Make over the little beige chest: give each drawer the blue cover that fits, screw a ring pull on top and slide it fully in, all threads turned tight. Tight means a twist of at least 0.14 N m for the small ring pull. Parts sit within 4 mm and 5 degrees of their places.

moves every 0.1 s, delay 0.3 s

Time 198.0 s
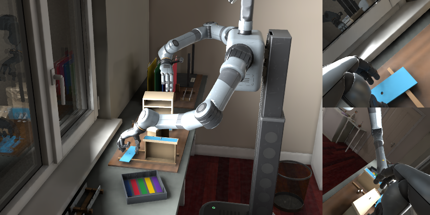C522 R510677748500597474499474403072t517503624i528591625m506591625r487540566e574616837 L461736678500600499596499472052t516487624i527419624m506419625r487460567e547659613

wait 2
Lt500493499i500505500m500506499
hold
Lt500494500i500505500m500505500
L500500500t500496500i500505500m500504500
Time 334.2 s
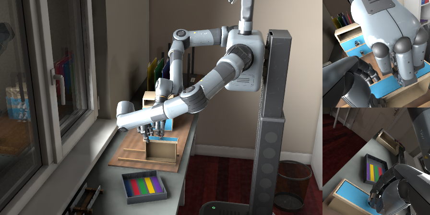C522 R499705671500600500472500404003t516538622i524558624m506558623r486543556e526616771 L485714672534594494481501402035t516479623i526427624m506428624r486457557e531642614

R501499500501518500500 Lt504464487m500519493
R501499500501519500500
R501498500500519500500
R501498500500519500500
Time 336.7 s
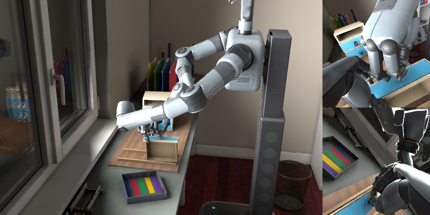C522 R498705671499600500404499472000t519541622i524554623m506560623r486543556e532640767 L485714672534594494480501402035t516479623i526428624m506428624r486457557e531642614

R504497497499511499500t503523489m500483492
R504497498500512499500e502502489
R504497498500512499500
R503498498500512499500
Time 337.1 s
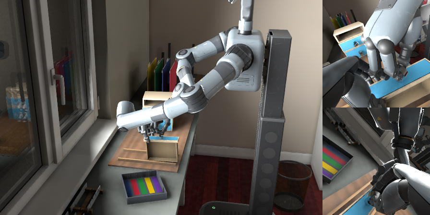C522 R499705671500600500401500486000t518542622i524554623m506560623r486543556e532641764 L485714671534594493480501402035t516479623i526428624m506428624r486457557e531642614

R503498498500512499500e502500489
R504498498499511499500e499493488
R503498498499509499500e498491490
R503498498500507499500m500482490
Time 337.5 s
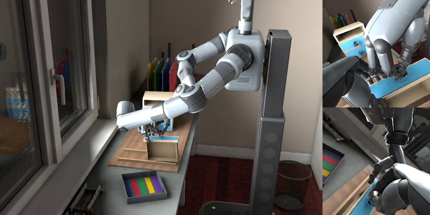C522 R499705671500600500400500504000t517542622i524554623m506560624r486543556e533643760 L485714672534594493480501402035t516479623i526428624m506428624r486457557e531642614

R503498498500505499500e500496494
R503498499500504499500
R504498499500504499500e499495495
R504498498499505499500t504522490i499489495m500481490e499495495
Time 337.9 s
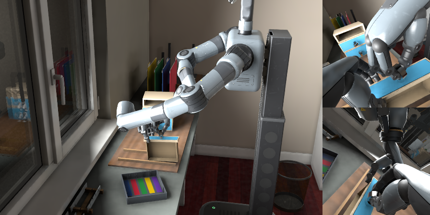C522 R499705671500600500401500516000t517542621i524553623m506561624r486543556e533640756 L485714671534594493479500402035t516479623i526428624m506428624r486457557e531642614

R503498498499504499500e499495495
R503498498500504499500
R503498498500504499500e501498495
R504499499499504499500e500497495
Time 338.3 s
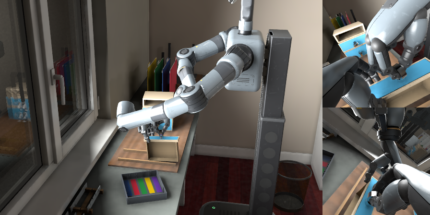C522 R499705671500600500402500522000t517542621i524553623m506561624r486543556e532638754 L485714672534594493480500402035t516479623i526428624m506428624r486457557e531642614

R504499499499504499500e499495495
R500500500500499500500e500501500 L500500500500500500500
hold
hold
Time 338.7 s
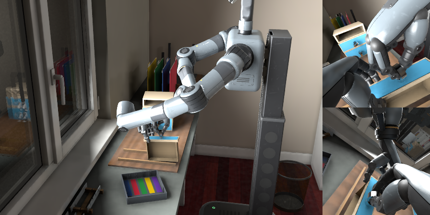C522 R499705671499600500404500527000t517542622i524553623m506561624r486543556e532636752 L485714672534594493479500402035t516479623i526428624m506427624r486457557e531642614

R501499500
hold
Rt502516493i499492497m500487494
Rt501505498i500498499m500496498
Rt500499500i500501500m500501500
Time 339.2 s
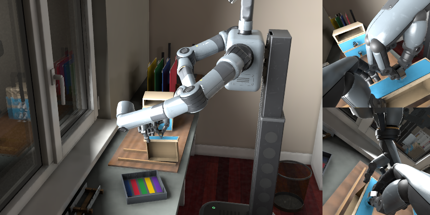C522 R498705671499600500403499525000t517541622i524552622m506559623r486543556e532636753 L486714671535594493479500402035t516479623i526428624m506427624r486457557e531642614

Rt500499500i500502500m500501500
Rt500499500i500502500m500501500
Rt500498500i500502500m500501500
Rt500491501i501508501m500506500r500499502
Rt500484501i502517501m500514500r500499505
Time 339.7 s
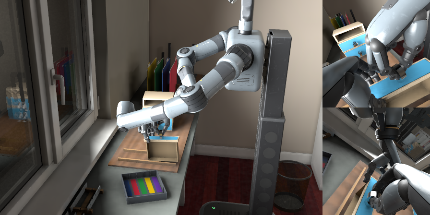C522 R499705671499600500403499525003t517539622i524555623m506562624r486543556e532636753 L486714671535594493479500402035t516479623i526428624m506428624r486457557e531642614

Rt500480501i502524501m500519501r500499505
Ri501516501m500512501r500499505 Lt506464487
Rt500491500i501507500m500503500r500499505
Rm500498500r500499505
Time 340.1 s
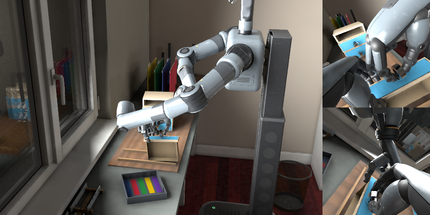C522 R499705671499600500403500525032t517525623i526571624m506575624r487542560e532636753 L486714671534594493479500402035t516479623i526428624m506428624r486457557e531642614

hold
hold
hold
hold
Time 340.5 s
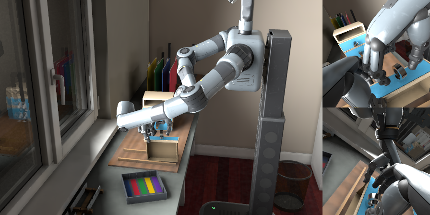C522 R499705671499600500403500525046t516516623i526578624m506578624r487540566e532637753 L485714671534594493479500402035t518479623i526428624m506428624r486457557e531642614

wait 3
R500501500
hold
R501500500 Lt503463487
hold
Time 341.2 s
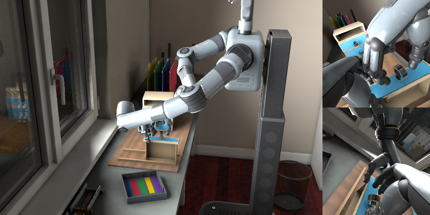C522 R498705671499600500403500526046t516516623i526578624m506578624r487540567e532636753 L485714671534594493479501402035t518479623i526428624m506428624r486457557e531642614

Rt500501500
R501500500500497500500t500505500i500496500m500495500
R503499499500491499500
R503499498500487499500t500504500i500496500m500495500
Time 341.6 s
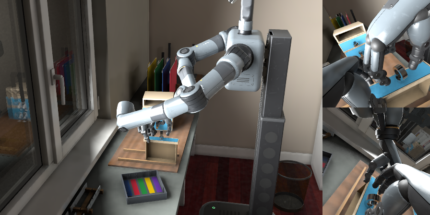C522 R499705671499600500403500525046t516516623i526578624m506578624r487540567e532637753 L485714672534594493479501402035t517479623i526428624m506428624r486457557e531642614

R501500499500486499500t500504500i500496500m500495500
R500500500500490500500m500495500
R500499501500496500500t500503500i500497500m500495500
Rt500503500i500497500m500495500
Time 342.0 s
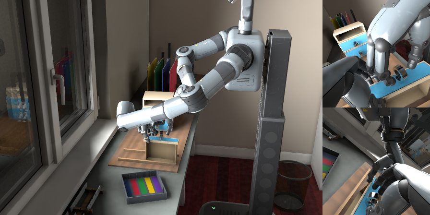C522 R499705670501600500401501511036t516521623i526574624m506573624r487540567e531636755 L485714671534594493479500402035t516479623i526428624m506428624r486457557e531642614

Rt500503500i500497500m500495500
Rt500504500i500497500m500495500
R500500500t500504500i500497500m500495500
Rt500504500i500497500m500495500
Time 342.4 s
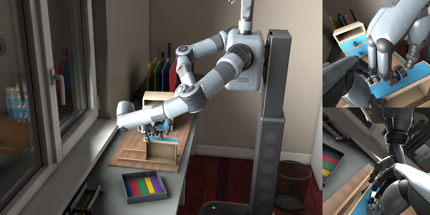C522 R500705670501600500400501505026t517525623i526569624m506565624r487540567e531635757 L485714671534594493479500402035t516479623i526428624m506428624r486457557e531642614

Rt500504500i500497500m500495500
Rt500504501i500497501m500501500
Rt500504500i500497500m500501499
Rt500505500i500496500
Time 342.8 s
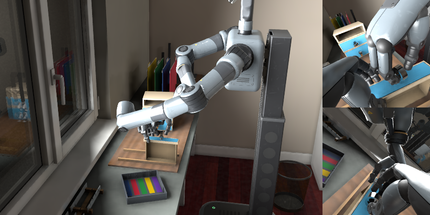C522 R499705670501600500400501505018t517529623i525566624m506561625r487540567e531635757 L485714672534594493479500402035t516479623i526428624m506428624r486457557e531642614

Rt500506500i499495500
Rt500505500
Rt500505500i500501500
Rt500505500i500501500
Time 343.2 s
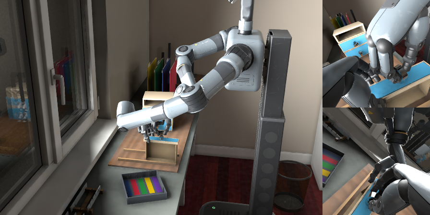C522 R499705670501600500400501505011t517535624i525562625m506562624r487540567e531635757 L485714671534594493479500402035t516479623i526428624m506428624r486457557e531642614

Rt501508497i499494498m500497499
Rt503519492i499486496m500491496r500500497
Rt504529485i498481493m500485493
Rt504529485i498481493r500500497
Rm500486494r500500497
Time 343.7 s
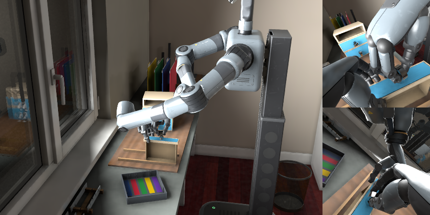C522 R500705670501600500400501505006t517539624i525561625m506562624r487540566e531635757 L485714671534594493479500402035t516479623i526428624m506428624r486457557e531642614

Rr500500497
R501499499500501499500t504526487r500500497
R501499499500508499500r500500497
R502500499500515499500
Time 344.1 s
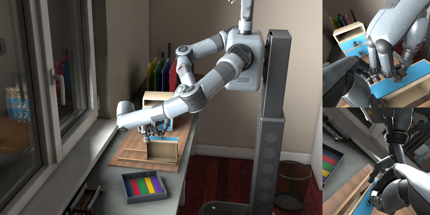C522 R499705670500600500400500505001t517542622i525559625m506560623r487540562e531635757 L485714671534594493479500402035t516479623i526428624m506428624r486457557e531642614

R502500499499517499500m500485493r500501497
R502500499499517499500e504501485 Lt506463487
R502499499500518499500i499489495m500483491e504496482
R502499500500517499500r500501499e503493483
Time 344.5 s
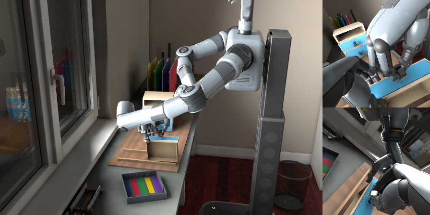C522 R499705670500600500402500520000t517543622i524555624m506561624r487541559e533637753 L486714671535594493479501402035t516479623i526428624m506428624r486457557e531642614

R502499499500512499500
R502499499500508499500t505522489e502497491
R501499500500507499500
R501499500500506499500e501495493
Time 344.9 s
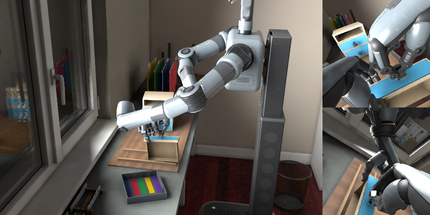C522 R499705670500600500409500541000t515544621i524553623m506564625r487542557e533636748 L486714671535594493479501402035t516479623i526428624m506428625r486457557e531642614

R501499499500506499500
R501499499500506500500e501496494
hold
hold
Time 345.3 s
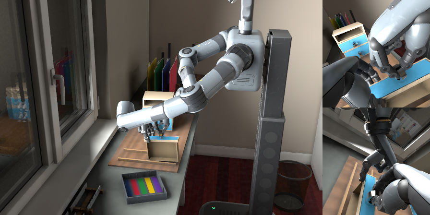C522 R499705670500600500414500551000t515545621i524553623m506564625r486542556e534634744 L486714671535594493479501402035t516479623i526428624m506428624r486457557e531642614

Rt506522489i499489495m500481490r500501500
hold
Rt504515494i499493497m500488494
Rt501504499i500498500m500497499r500499500
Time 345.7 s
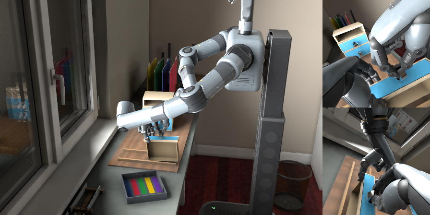C522 R499705670500600500416500555000t516545621i524553622m506562624r486542556e534633743 L486714671535594493479501402035t516479623i526428624m506428624r486457557e531642614

Rt500499500i500501500m500501500
Rt500499500i500502500m500501500
R500499499t500498499i500502499m500501499
Rt500498500i500502500m500501499
Rt500490501i501508501m500505499r500499502
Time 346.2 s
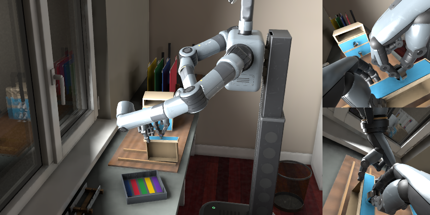C522 R499705670501600500416500555000t515543622i524554623m506565625r487542556e534633743 L485714671535594493479501402035t516479623i526428624m506428624r486457557e531642614

Rt501482502i502517502m500512499r500499505
Rt501478502i502524501m500518499r500499505
Rt501483501i501515501r500499506
Rt501490500m500504500r500499505
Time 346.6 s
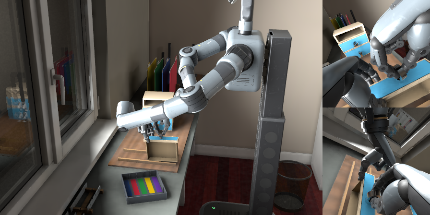C522 R499705670501600500416500555017t516534622i525563624m506571624r487541559e534633743 L485714672534594493479501402035t517479623i526428624m506428624r486457557e531642614

Rt500495500m500496500r500500504
Ri500499500m500494500
hold
Rr500500501
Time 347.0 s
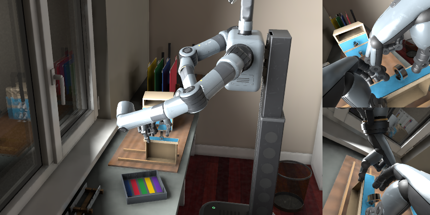C522 R499705670501600500416500555047t517517623i526578625m506582624r487540565e534633743 L485714672534594493479501402035t517479623i526428624m506428624r486457557e531642614

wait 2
R500500500500493500500t500504500i500496500m500497500
R500500500500485500500t500505500i500495500m500496500
R500500501500478500500m500496500
R500499500499473500500t501503500m500499500
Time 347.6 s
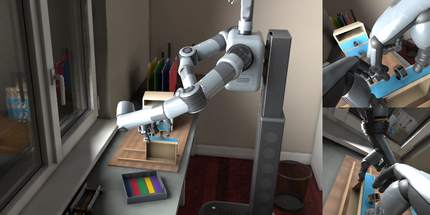C522 R499705670501600500416500554046t516516623i526578625m506578624r487540567e534633744 L485714671534594493479501402035t517479623i526428624m506428624r486457557e531642614

R500500500499473500500t501511498i500494499m500495499r500500498e491488521
R501500500500477500500t500502500i500498500m500499500r500499500
R501500500500487500500t500498500i500501500r500500501
Rm500501501r500500501
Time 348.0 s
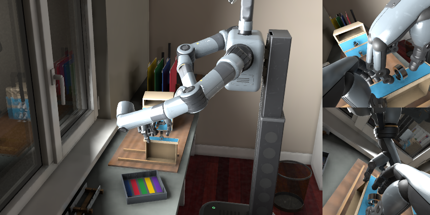C522 R499705670500600500402500521036t517521623i526573625m506574624r487540567e530629752 L485714671534594493479501402035t517479623i526428624m506428624r486457557e531642614

hold
hold
Rt500502500i500498500m500498500
Rt500505500i500496500m500495500
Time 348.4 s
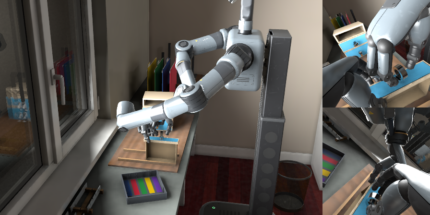C522 R499705670500600500400500505035t517521623i526573625m506573624r487540567e529628755 L485714672534594493479501402035t517479623i526428624m506428624r486457557e531642614

Ri500496500
Rt500504500i500496500m500495500
Rt500503500i500496500m500495500
Rt500503500i500496500m500495500
Rt500503500i500495500m500495500 Lt503463487
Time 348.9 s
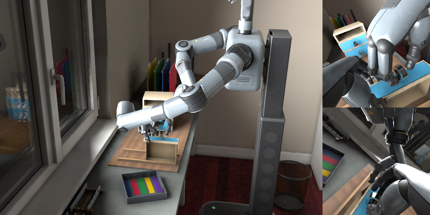C522 R499705670501600500400501505027t517525623i526569624m506569625r487540567e529628755 L485714671534594493479500402035t517479623i526428624m506428624r486457557e531642614

Rt500503500i500495500m500495500
Rt500503500i500495500m500495500
Rt500503500i500495500m500499500
Rt500504500i500499500
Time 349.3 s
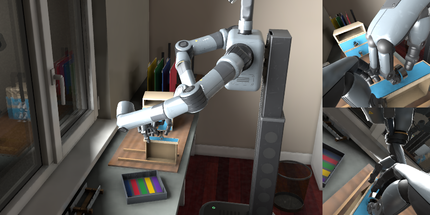C522 R499705670501600500400501505018t517529623i525564625m506562625r487540567e529628755 L485714671534594493479500402035t517479623i526428624m506428624r486457557e531642614

Rt500504500
Rt500504500
Rt500504501
Rt500504501
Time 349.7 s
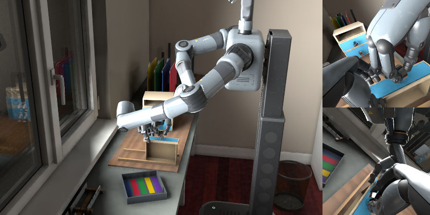C522 R499705670500600500400500505012t517533623i525561625m506561625r487540567e529628755 L485714672534594493480500402035t517479623i526428624m506428624r486457557e531642614

Rt500505500
Rt500505500
Rt501513495i499493498m500493497r500500499
Rt503524489i499486495m500487494r500500497
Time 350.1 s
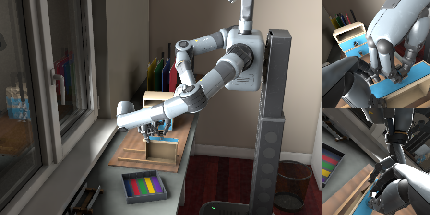C522 R499705670501600500400501505008t517537624i525561625m506562625r487540567e529628755 L485714671534594493480500402035t517479623i526428624m506428624r486457557e531642614

Rt504531483i498482492m500483491
Rt505529485m500484492r500500497
Ri499482493r500500497
Rr500500497
